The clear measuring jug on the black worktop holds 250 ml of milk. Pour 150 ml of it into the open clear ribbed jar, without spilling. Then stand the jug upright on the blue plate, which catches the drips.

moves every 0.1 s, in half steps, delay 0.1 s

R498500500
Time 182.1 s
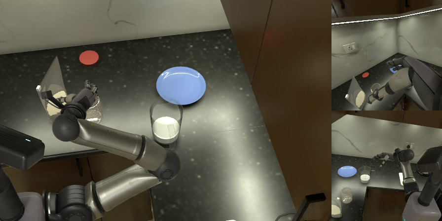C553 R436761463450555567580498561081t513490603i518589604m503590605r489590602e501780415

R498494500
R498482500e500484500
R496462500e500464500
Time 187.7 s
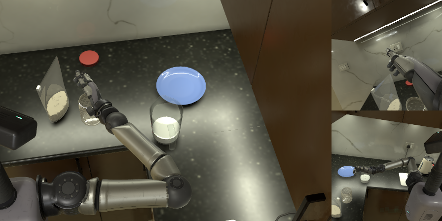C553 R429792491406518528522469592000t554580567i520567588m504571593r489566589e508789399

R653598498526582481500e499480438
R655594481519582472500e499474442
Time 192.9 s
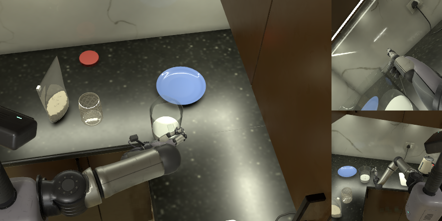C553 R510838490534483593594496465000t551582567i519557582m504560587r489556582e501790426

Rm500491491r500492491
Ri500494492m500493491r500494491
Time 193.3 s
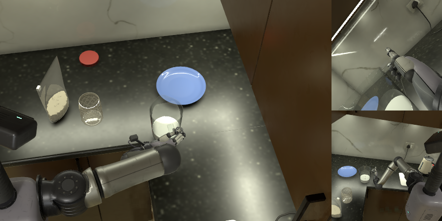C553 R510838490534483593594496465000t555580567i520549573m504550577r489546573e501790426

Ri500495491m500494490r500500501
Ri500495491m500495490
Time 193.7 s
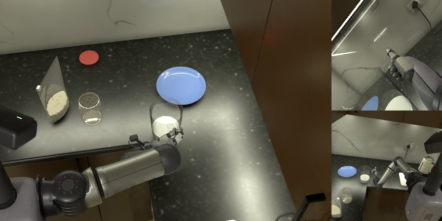C553 R510838490534483593594496465000t554580567i519543562m504543565r490544569e501790426

Ri500500499m500500499
Ri500500499m500500499r500499498
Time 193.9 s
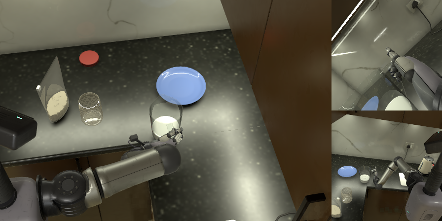C553 R510838490534483593594496465000t554580567i519543563m504542562r490543568e501790426

Ri500500499m500500499
Ri500500499m500500499
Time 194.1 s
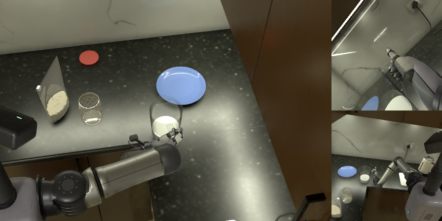C553 R510838490534483593594496465000t554580567i519543561m505542563r490543568e501790426

Ri500500499
Ri500500499m500500499r500499499
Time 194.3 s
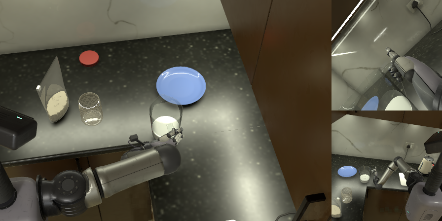C553 R510838490534483593594496465000t554580567i519543561m505542562r490542567e501790426

Ri500500499m500500499
Rm500500499
Ri500500499m500500499r500500499
Ri500500499m500500499r500499499
R500498502502502500500m500500498
R502496502504504502500i500500499r500499499
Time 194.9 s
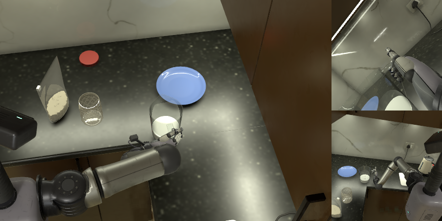C553 R510838490534483593594496465000t554580567i519543559m505542560r490542565e501790426

R506492499506508501500i500500499r500500498
R508490499508510503500m500500498r500500498
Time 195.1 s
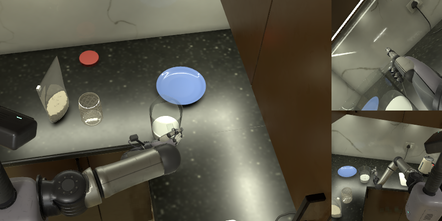C553 R510838490535483592593497464000t554580567i519543559m505542559r490541565e501790426

R512486499510514503500i500500499
R514478496513516505500r500500499
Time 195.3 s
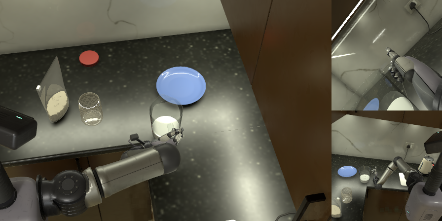C553 R511838490536482591593498463000t554581567i519543559m505542558r490541564e501790426

R514464496512514503500r500500499
R512450497510512503500t499500500i500500499
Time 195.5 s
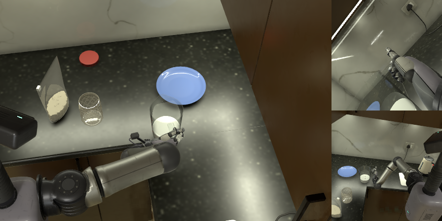C553 R512836490541479589591500458000t554581567i519543558m505542557r490541563e501790427

R506440497508508501500i500500499m500500499r500500498
R502438498
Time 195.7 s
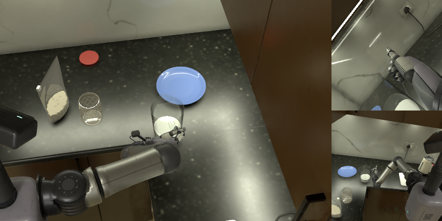C553 R514833490544477587589502455000t554581567i519542559m505542557r490541562e502790426

R498446498t497501499i500500498r500500498
R498458498t497502499m500500498r500500498
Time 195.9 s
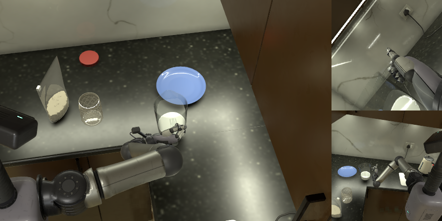C553 R514829490546476586589503454000t553581567i518541559m505542556r490541561e503789423

R498472500t496502499i501501496m500500497r500500497
R498484500t495502499i501501496
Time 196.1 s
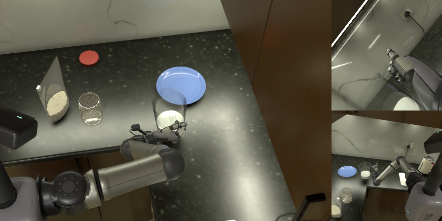C553 R514825490546475585588503453000t551582567i518540559m505542556r490541560e504788420

Rm500500497r500500498
Ri500501496r500500498
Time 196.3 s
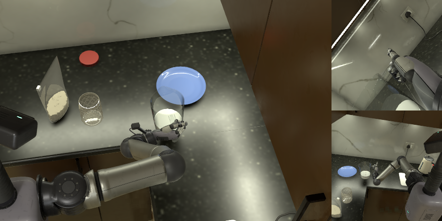C553 R514824490546475585588503453000t550582566i519540558m505542554r490541559e504788419

Rt498501500m500501497r500500498
Rm500501497r500500498
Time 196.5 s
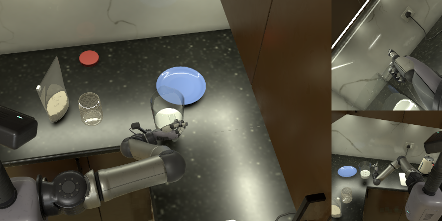C553 R514823490546475585588503453000t546584566i519540557m505541553r490541557e504788419

R498496498502500502500i501501497r500500498
Ri501501497m500501497r500500498
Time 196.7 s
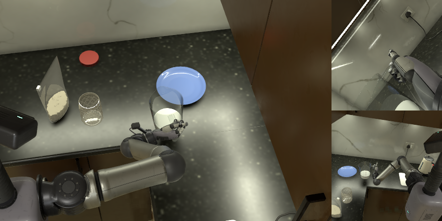C553 R514823490546475585588503453000t546584566i518539556m505541552r490541556e504788419

R496496498502498502500m500501497r500500498
R490496501500494504500t502499500i500501497r500500498
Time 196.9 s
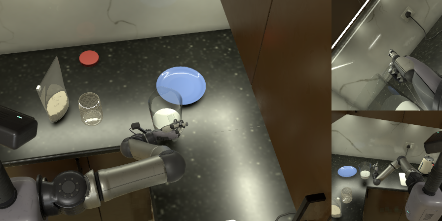C553 R514823490546475585588503453000t546584566i519539555m505541552r490541555e504788419

R482498502500488504500t505498501i500501497m500501497r500500498
R474496505499484506500t507497501r500500498
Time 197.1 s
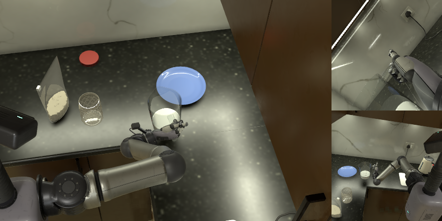C553 R514823490545475586589503454000t546584566i519538555m505540551r490541554e505788418

R466496506497478506500t507497501i501501497m500501497r500500498
R459494509495472507500
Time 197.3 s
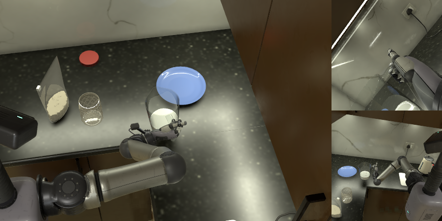C553 R512824490542476588591504458000t550583566i518538554m505540550r490541553e505789417

R451492512493464505500i501501497r500500498
R446490517491460505500i500501497m500501497
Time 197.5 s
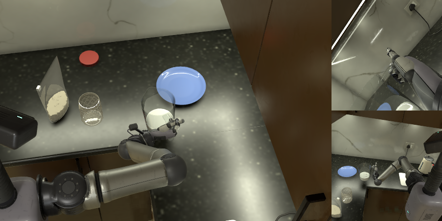C553 R510824491537478591593505464000t553581567i519537553m505540550r490541552e506789415

R440488521488456501500r500500498
R434486524486456498500i500501497
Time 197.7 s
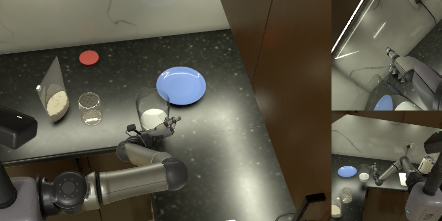C553 R507823492530480593595505471000t554581567i519537553m505540550r490541552e506789412

R433482526485456494500r500500498
R431480529485456492500i501501497m500501497
